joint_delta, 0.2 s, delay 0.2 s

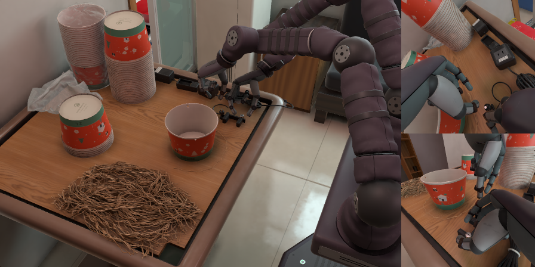R joints 23 29 6 107 60 42 -78, 534 -171 51, -13 64 -75, 93 34 13, 17, tips 15 18 139, 15 66 141, 6 35 80, -9 32 70, -23 32 63. L joints -68 71 -47 72 6 42 41, 632 -162 96, -11 8 -99, -99 -4 11, 11, tips 15 -22 139, 15 -61 141, 7 -35 80, -9 -32 70, -22 -32 63. Torso joints 418. Camera 131 959 1070, 32 -65 -68, -90 -43 -2

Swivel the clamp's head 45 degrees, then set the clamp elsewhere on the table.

R523536504493514495455501t500500500i500500500m500500500r500500499l500500499 L471498494556511465507501t500500500i500500500m500500500r500500500l500500500
